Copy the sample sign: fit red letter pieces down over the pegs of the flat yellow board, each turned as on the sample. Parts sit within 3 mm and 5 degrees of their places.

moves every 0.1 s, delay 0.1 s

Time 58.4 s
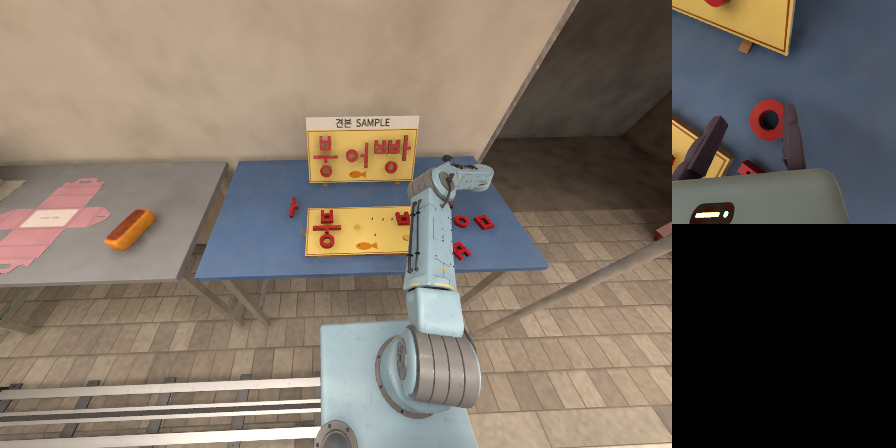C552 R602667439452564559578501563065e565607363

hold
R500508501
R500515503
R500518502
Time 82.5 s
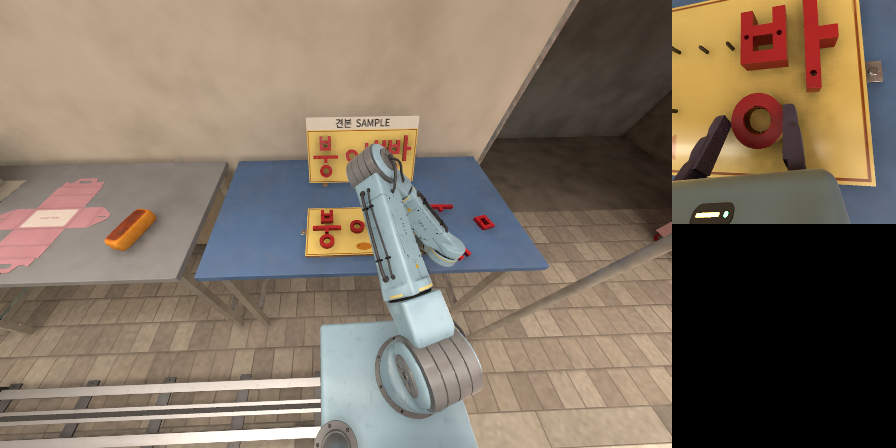C552 R573674375487567574599500517061e522586357

R502489500
R502482501500501500500
R508475508500502500500
R517473516500503500500
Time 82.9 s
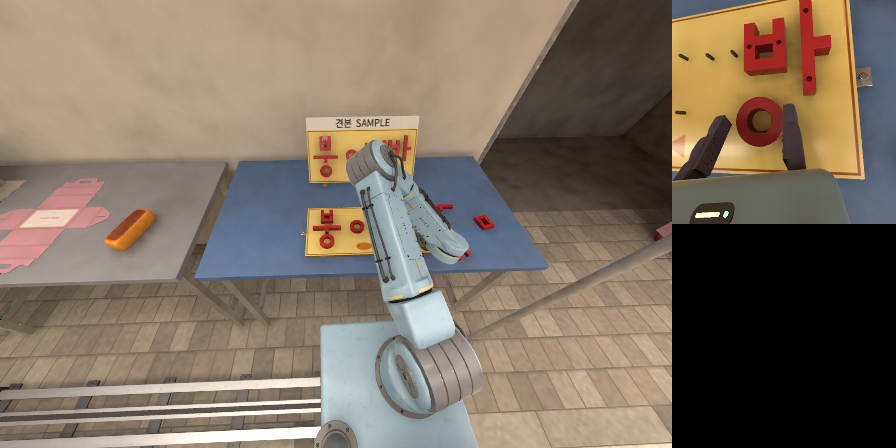C552 R574668376488567574599500516061e521580354

R526479524500503500500
R532487529501504500463e513501503
R536492533501504500500e516508507
R536496533500504500500
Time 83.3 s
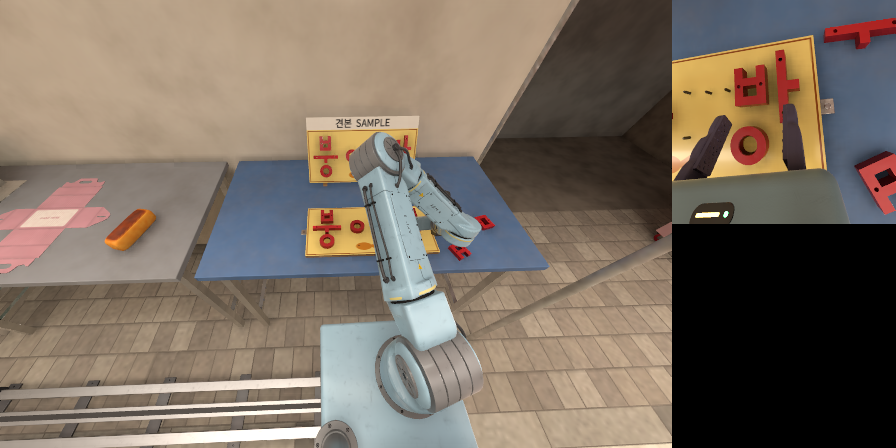C552 R586660387492566575599500511053e526578355

R537499533500504500500
R536502532501505499500
R534505531501505499500
R531508529500504500500
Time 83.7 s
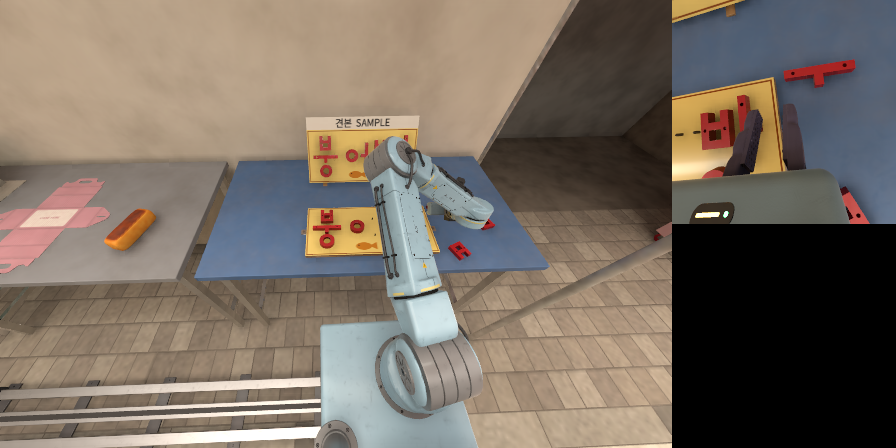C552 R602660402497566575600500504024e535584359

R526512523500503500500
R519514517
R511514510501501500500
R506512504e503514504
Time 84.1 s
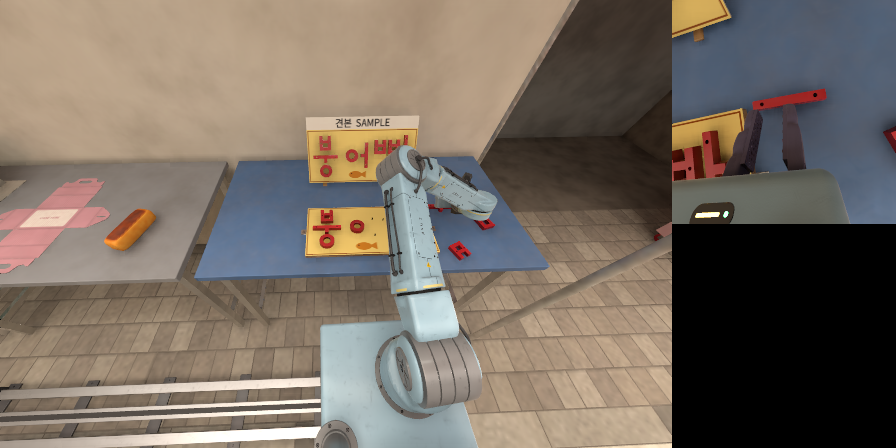C552 R612665411499566575600500501024e542592362

R501507501500501500500e499508502
R500503501e498503501
hold
hold
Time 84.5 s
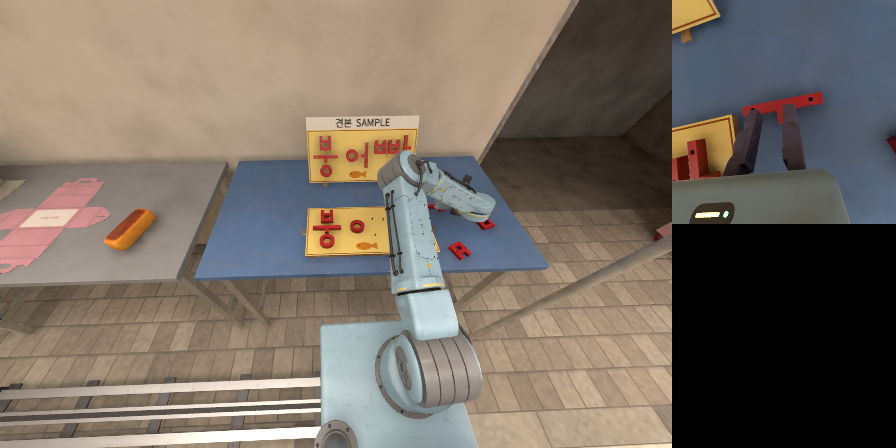C552 R613668412500566575600500499024e542594363

R500508500500499500500
R501516501
R501519501
R500517500
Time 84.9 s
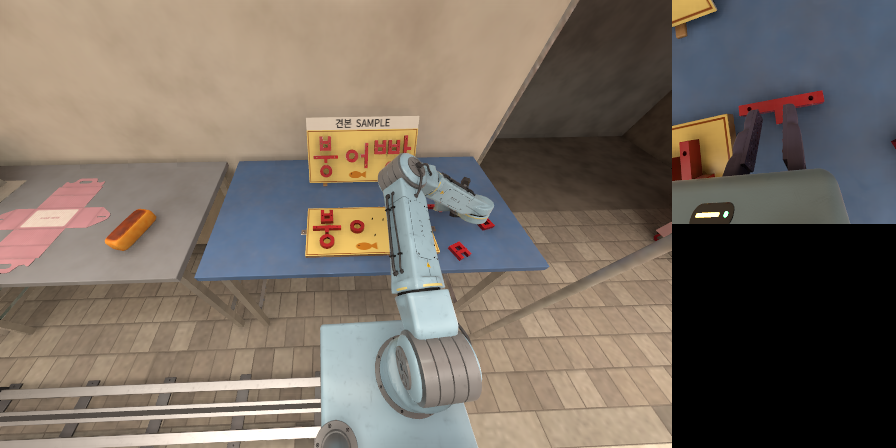C552 R613672412500566575600500500024e544598363

R500513499
R500510500
R499506500
R498503500
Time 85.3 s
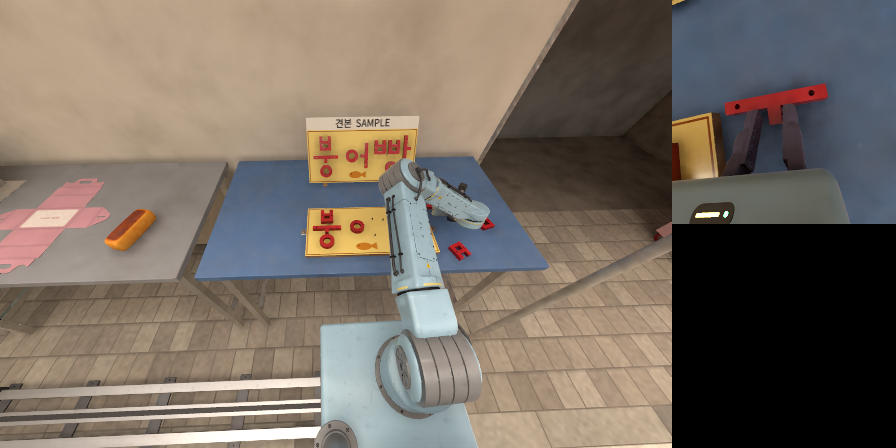C552 R613678412500566575600500500024e544601364

R498501500
hold
R500500500500500500476
hold
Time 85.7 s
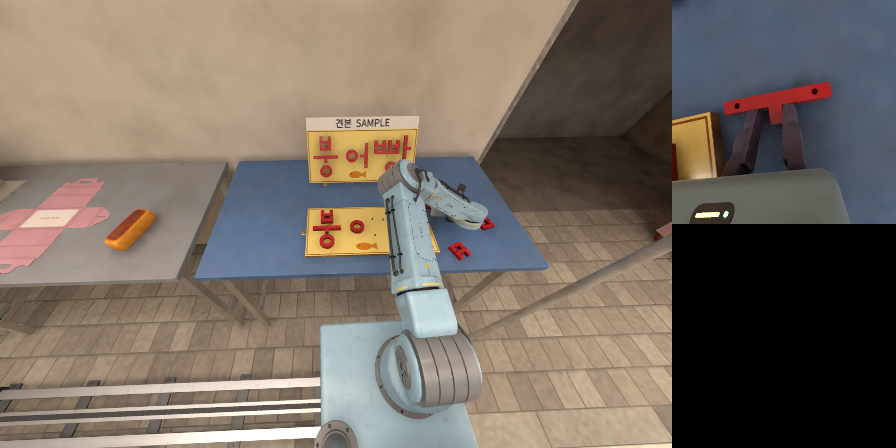C552 R612678412500566575600500500024e544601364

hold
hold
hold
hold
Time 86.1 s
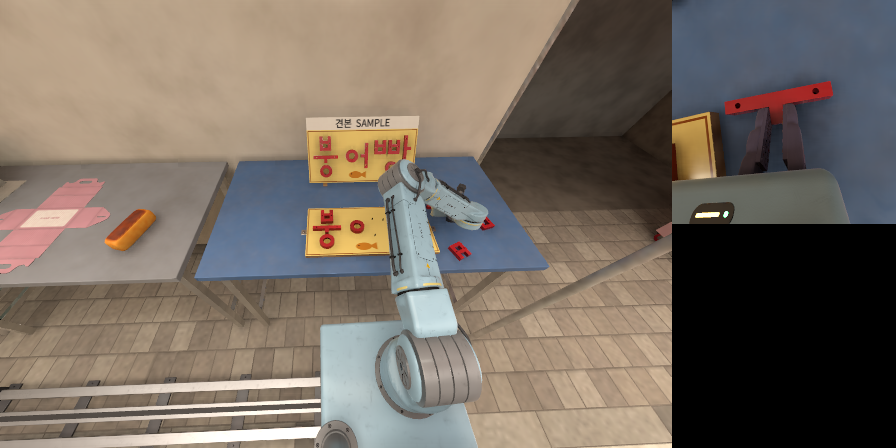C552 R612678412500566575600500500013e544601364

hold
hold
R500492500
R499483500
R495473498500506500500
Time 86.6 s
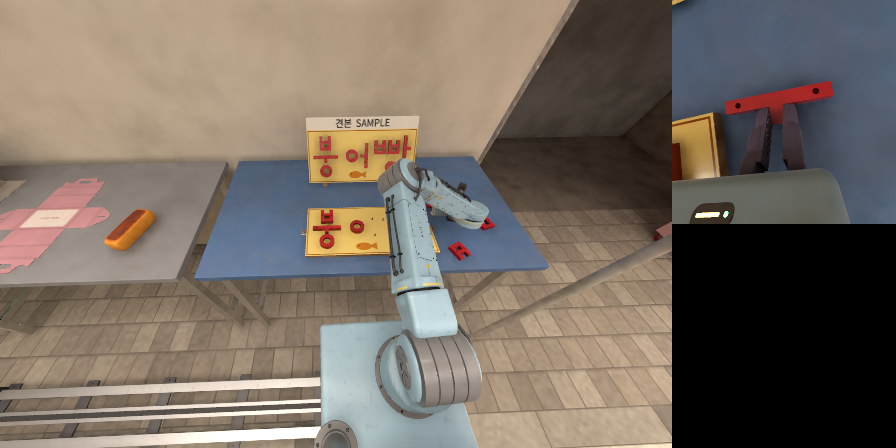C552 R612674412500566575600500500013e543599363

R490468496500512500500
R479468493500516500500
R471473490500518499500e444483486
R465481489500519499500
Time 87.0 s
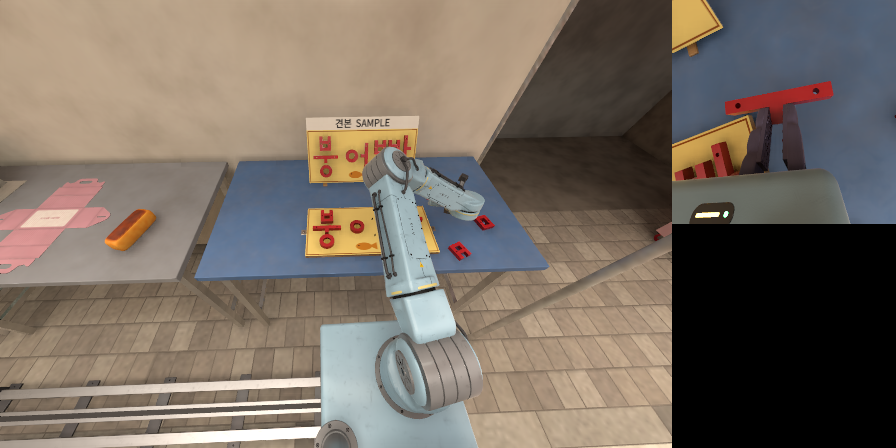C552 R604661409516566574598500478013e525588359

R464488488500519500500
R464492487500519500500
R464495487500519499500
R464498488500520499500
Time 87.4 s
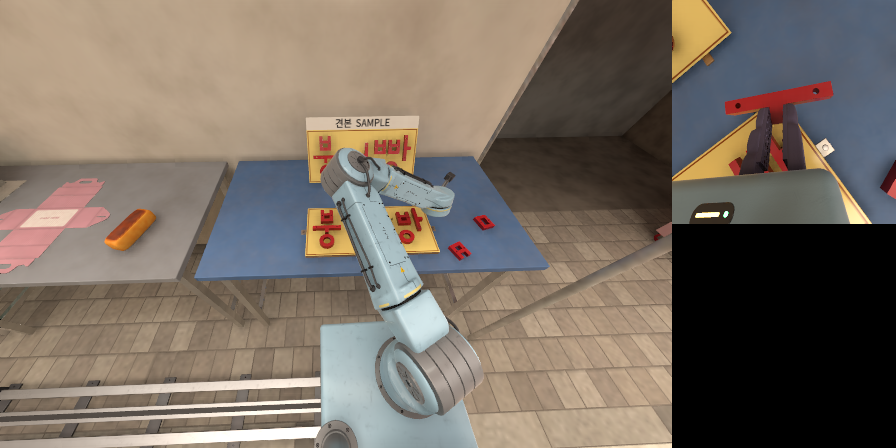C552 R589657403536566566588500452013e501585349

R465500488500520500500
R465500488500519500500
R465500488499519500500
R465501488499519500500
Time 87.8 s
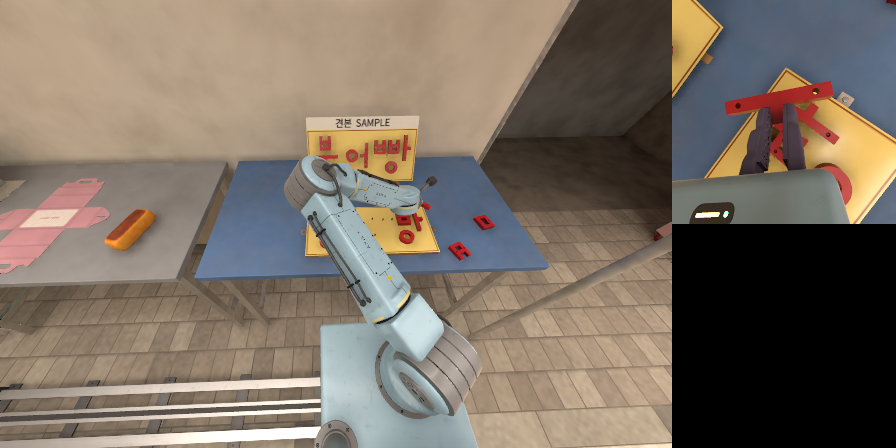C552 R573657398554566553570500428013e486579336

R465501488500519500500
R464501488500519499500
R464501488500519499500
R463503488500519500500
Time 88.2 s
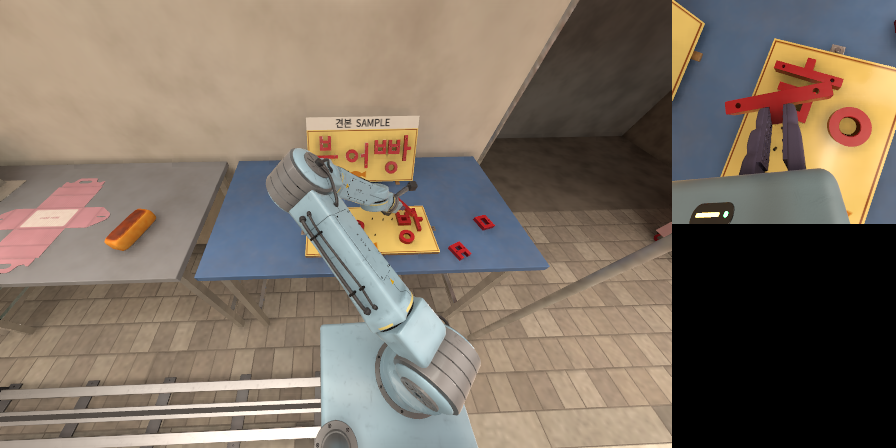C552 R558657392567565536547500412013e484569328

R462505488499519500500
R462508488499518500500
R463511488500518500500
R468515489500516500500
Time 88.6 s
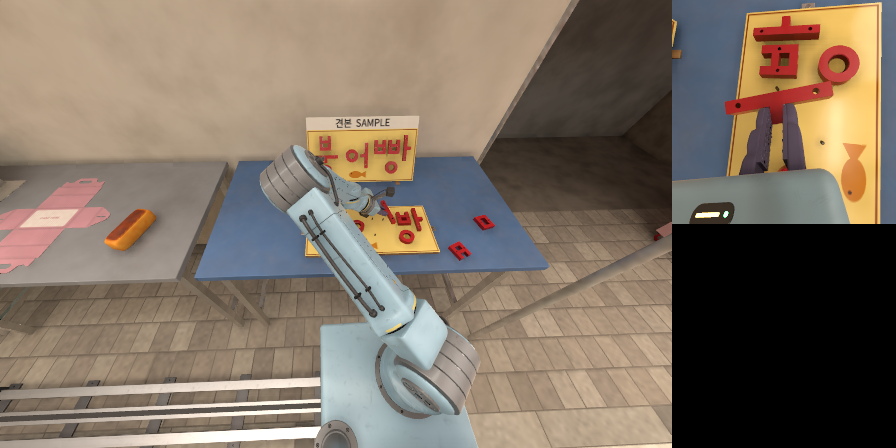C552 R541660386574565516520500402013e482568325

R475518491500513500500
R485519495500509500500
R493516498500506500500
R499509499500504501500
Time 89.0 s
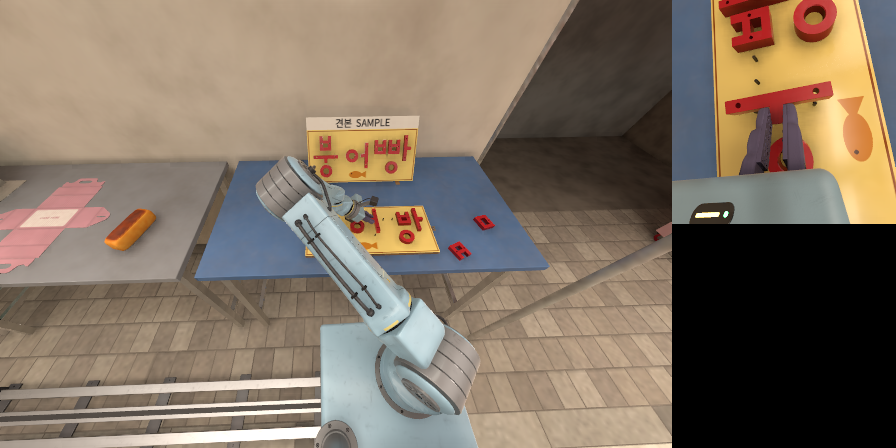C552 R534668383576565504506500400013e480575327

hold
R500500500
hold
hold
R499503500500500499500
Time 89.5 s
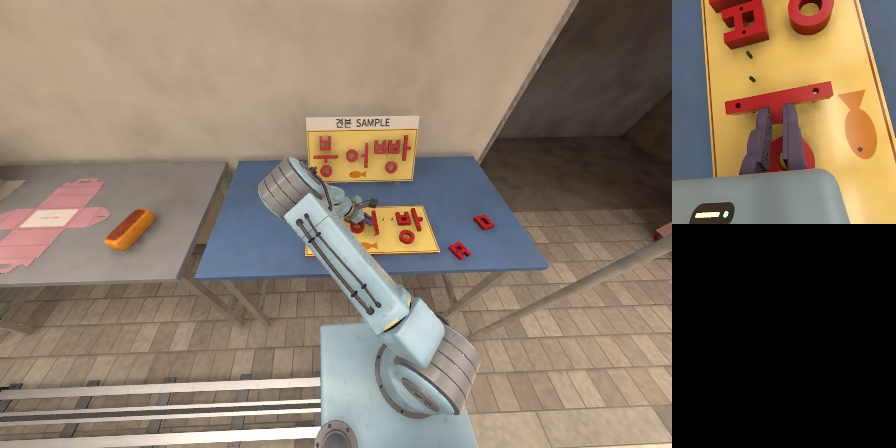C552 R534668383575566503504500400013e480575328

R498506500
R498506500
R500505500
R500506500
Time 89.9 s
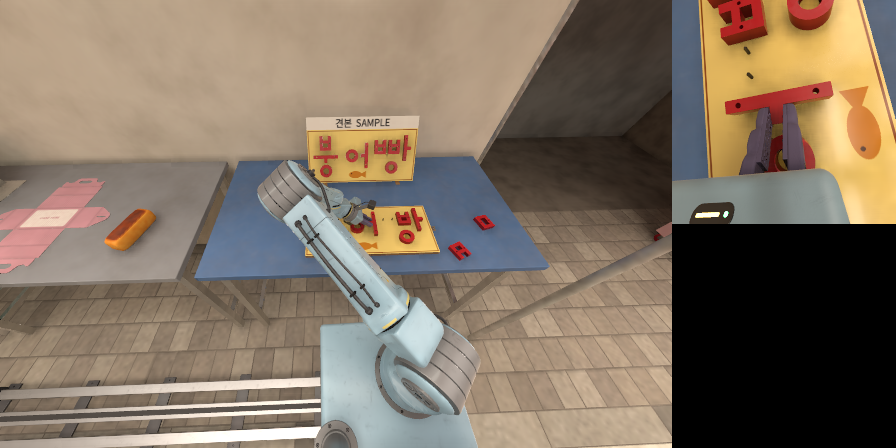C552 R533671383576565503504500400013e479577328

R500507500
R500506500
R500506500
R500505500
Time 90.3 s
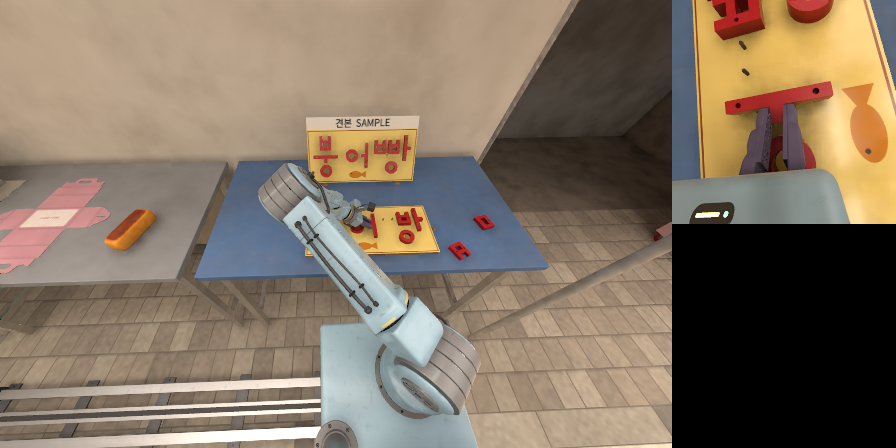C552 R533673383576565503504500400013e479579329

hold
R500501500
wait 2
R500501500500500500510
R500501500500500500506
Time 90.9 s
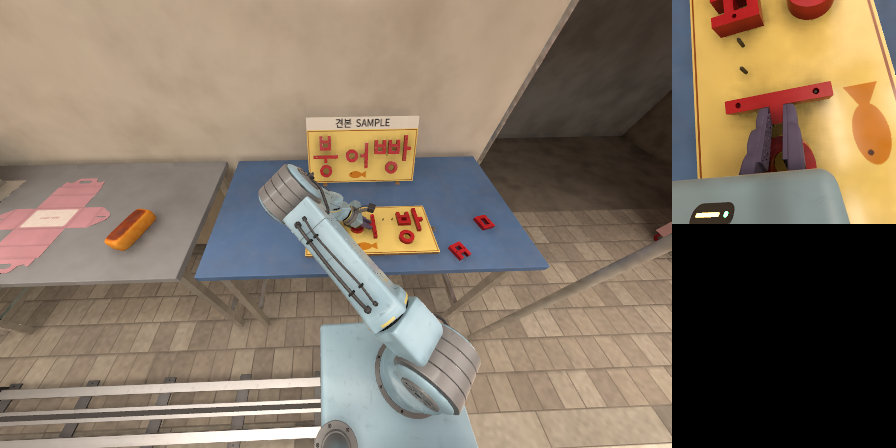C552 R533674383576565503504500400013e479580329

hold
hold
hold
R500498499
R501492499500499500500
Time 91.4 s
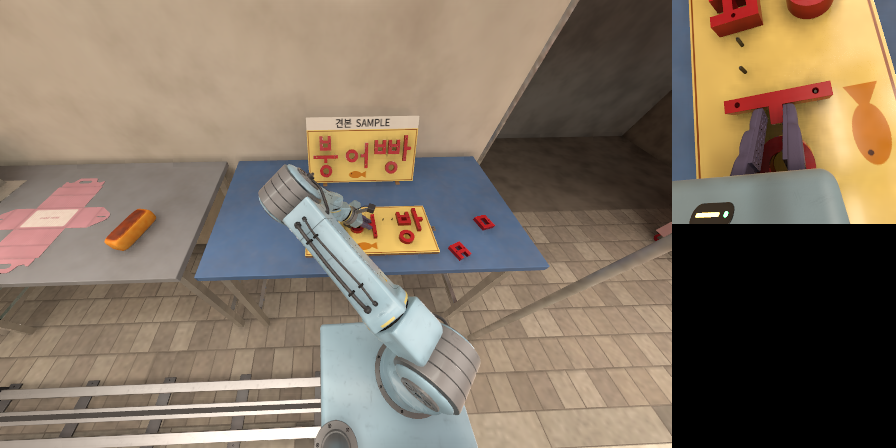C552 R533674383576565503504500400019e479580329

R501483499
R506476497500499500500
R516471493500497500500e505476488
R527473489500495500500
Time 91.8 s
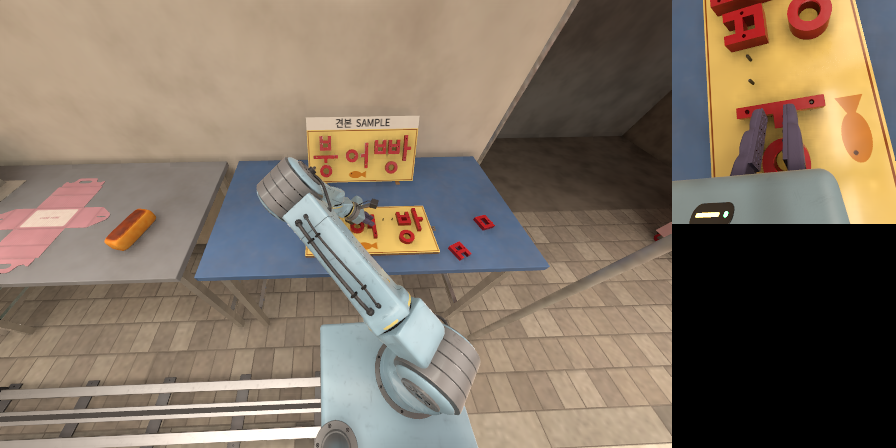C552 R537664381576565505507500400019e480571325

R537479485500495501500
R544487483499494501540
R546492482499494501540
R545495482500493500540
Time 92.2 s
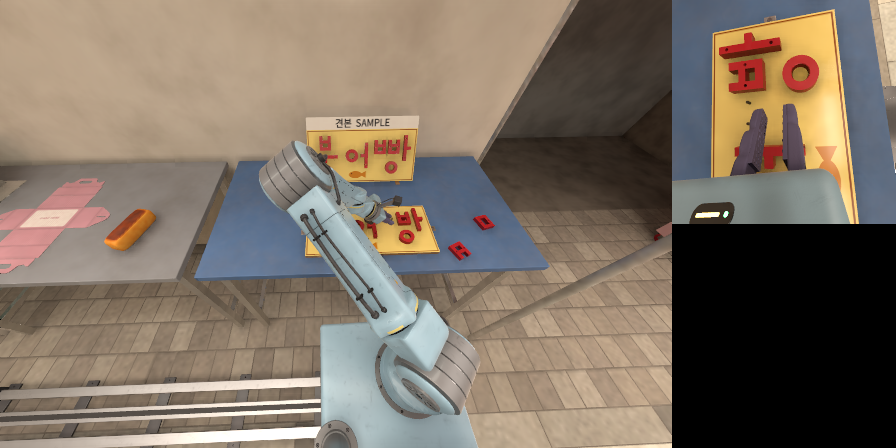C552 R555658375574566512516500401025e486563324

R545498482500493500540
R545500481500493501532
R546500482500494501500
R546500481500493501500
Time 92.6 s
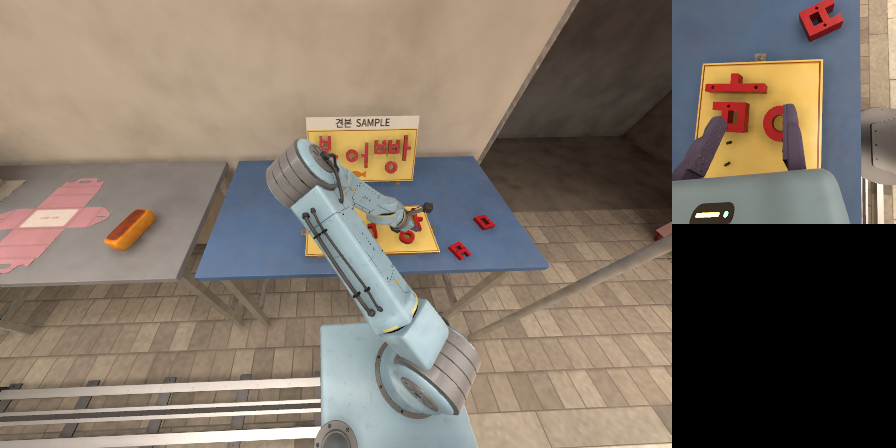C552 R575657367572567519526500403070e486567328

R545500482500493501500
R546501482500493500500e510535529
R546503483500493500500e520533533
R545505483500494501500e528533536
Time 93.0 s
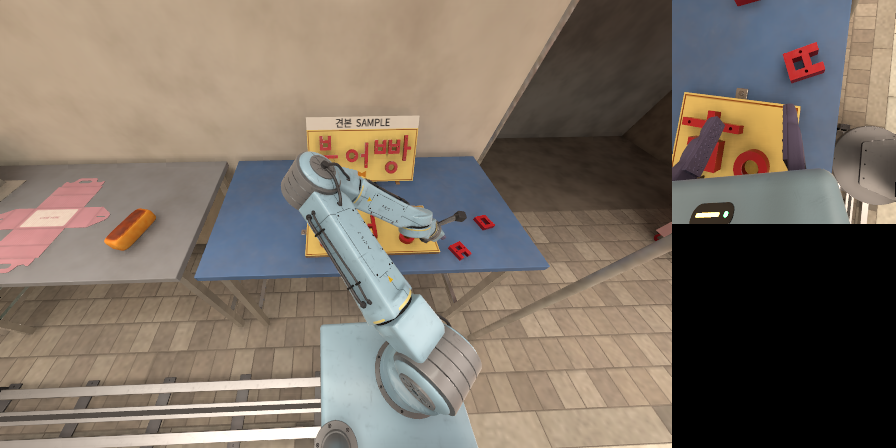C552 R596657359569567526536500407070e491581341

R542508484500494501500e535532535
R537512486500495500500
R529516489500496500500
R519516493500497500500
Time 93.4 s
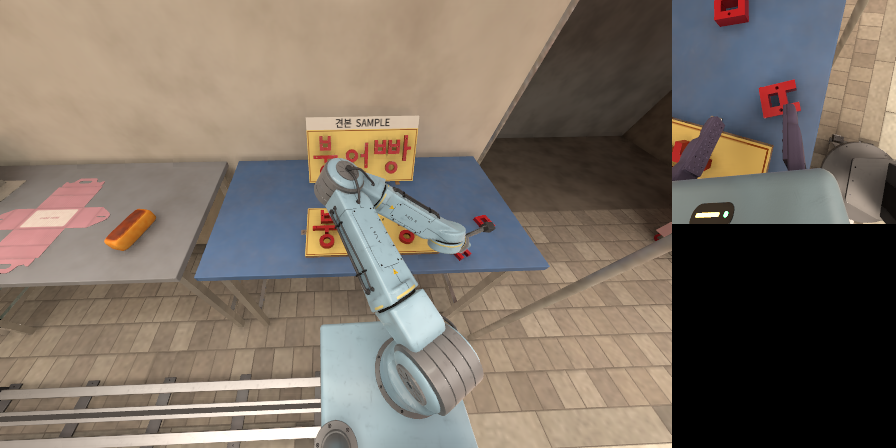C552 R612663353566568531543500410070e506595354

R510515496500497500500
R503511498
hold
R500501500
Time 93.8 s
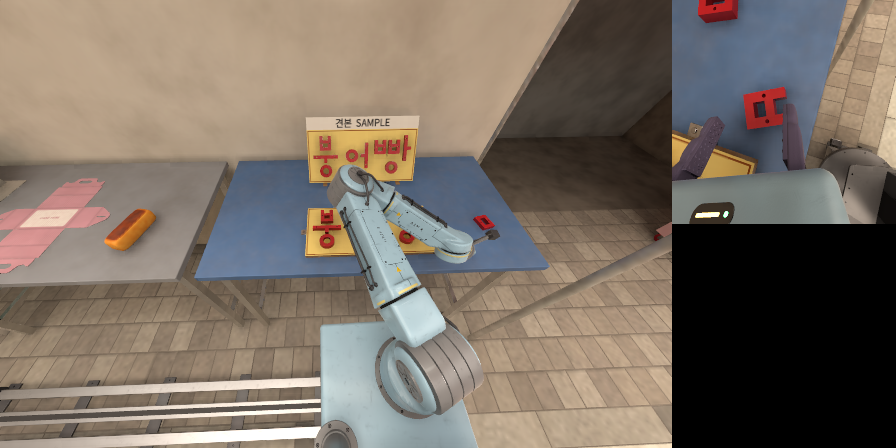C552 R615667352565568533545500411070e510601357

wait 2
R500508500
R501516499500501500500
R501518499
R500516499
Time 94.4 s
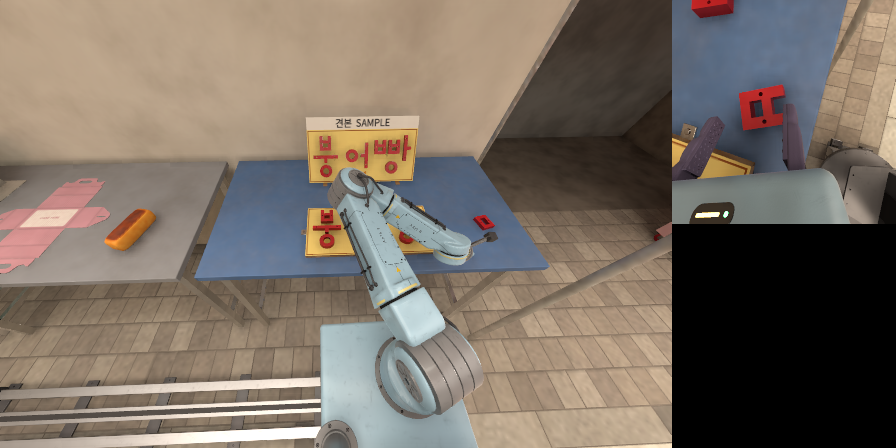C552 R615672352566568532544500410070e510606358

R500514500
R500510501
R499506501
R499503502
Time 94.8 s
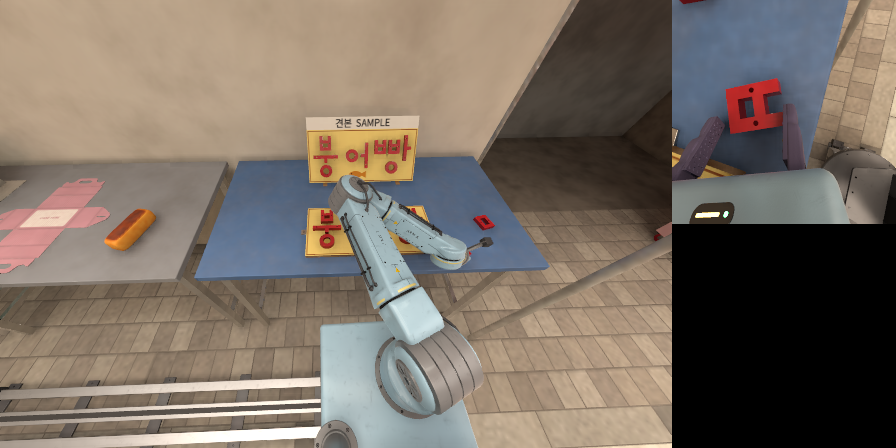C552 R615677352566568532544500410070e510611359

hold
hold
R500500500500500500460
R500500500500500500460
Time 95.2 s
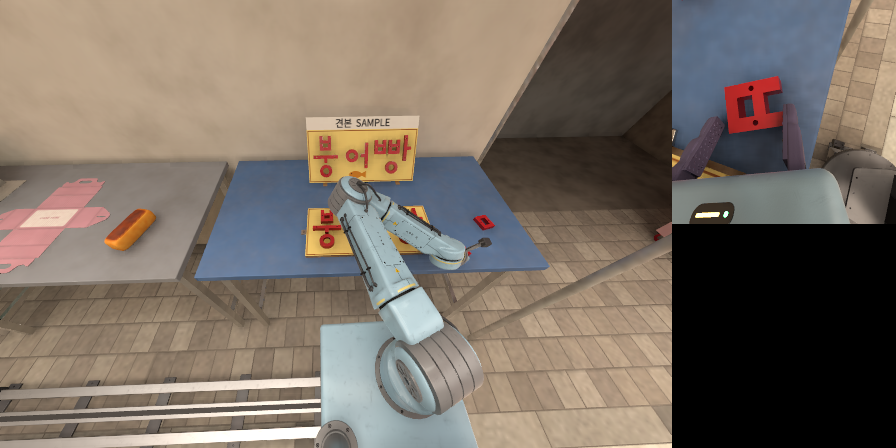C552 R615678352566568532544500410070e510611359

R500500500500500500460
R500500500500500500460
R500500500500500500490
R500500500500500500490
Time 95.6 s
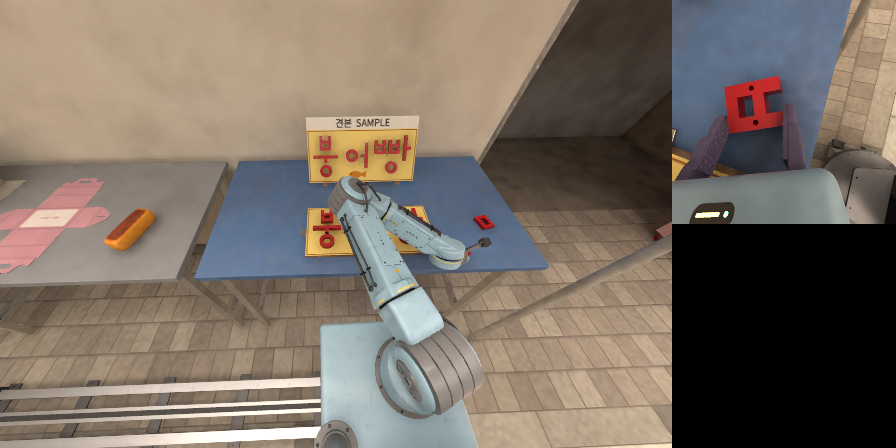C552 R615678352566568532544500410059e510611358

R500500499500500500490
hold
R500500500
hold
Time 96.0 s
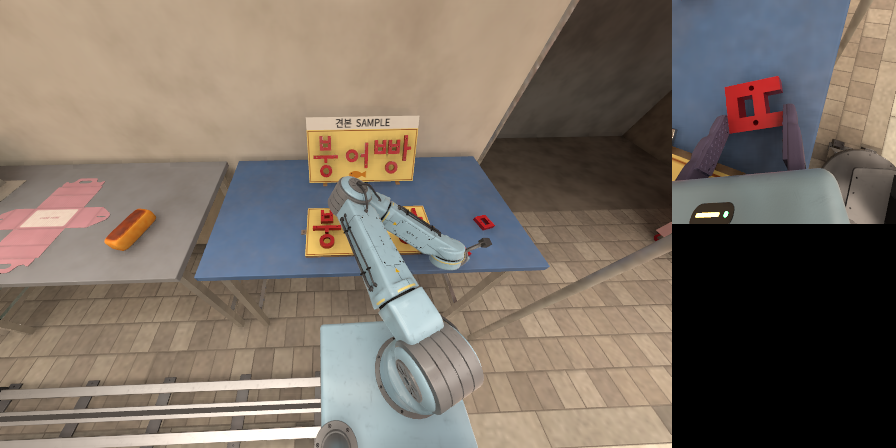C552 R615678352566568532544500410059e510611359

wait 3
R500492500
R499484500500499500500
R498480501500493500500
R497480503500487500500
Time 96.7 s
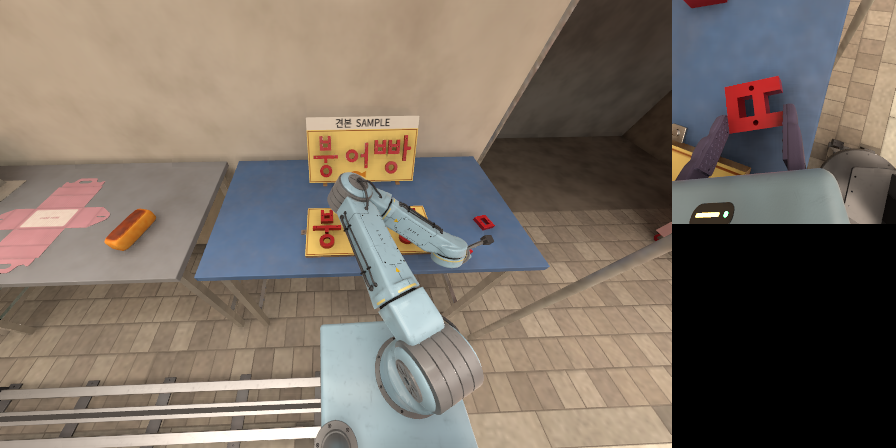C552 R615672353564568535548500412059e510606358

R494480505500484500500
R491480508500482500500
R488482512500481500500
R486486513500481501500e505486499
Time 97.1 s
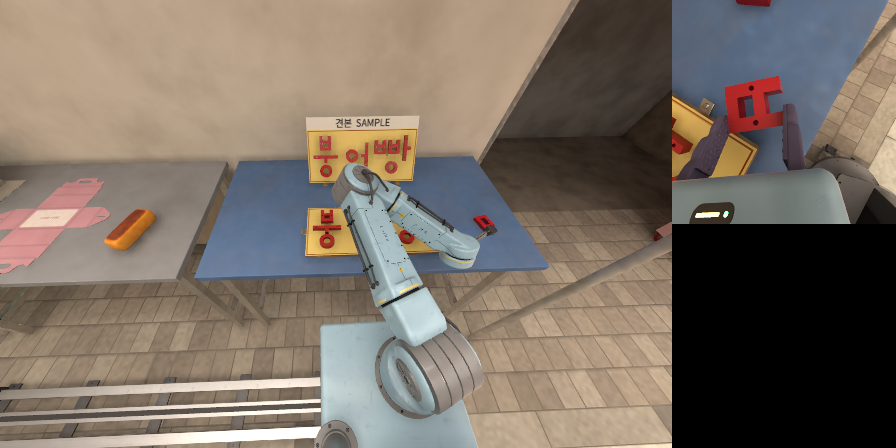C552 R611664356553568551570499428059e513598358

R485489513500481501500
R484492514500481500500
R484493515500481500500
R484494515500481500500
